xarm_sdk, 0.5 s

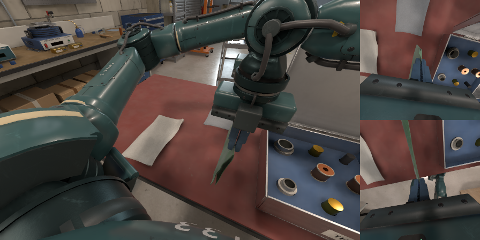R 315 111 187, 0 0 -100, 31 -95 0, 2. L 493 167 185, 6 3 -100, 30 -95 -1, 2. Base. Head 43 40. Camera 92 58 418, 56 52 -64, 68 -73 0
right.set_servo_cartesian([314.8, 111.4, 186.6, -179.8, -0.3, 18.0])
right.set_gripper_position(18)
left.set_servo_cartesian([493.2, 166.5, 185.0, -179.5, -3.8, 17.6])
left.set_gripper_position(18)
base.move(0.0, 0.0, 0.0)
head.move(43.1, 40.0)

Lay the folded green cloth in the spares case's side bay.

right.set_servo_cartesian([315.3, 107.7, 213.8, -179.9, -0.2, 18.0])
right.set_gripper_position(25)
left.set_servo_cartesian([494.0, 162.8, 213.7, -179.3, -5.9, 17.6])
left.set_gripper_position(21)
base.move(0.0, 0.1, 0.0)
head.move(43.0, 40.0)
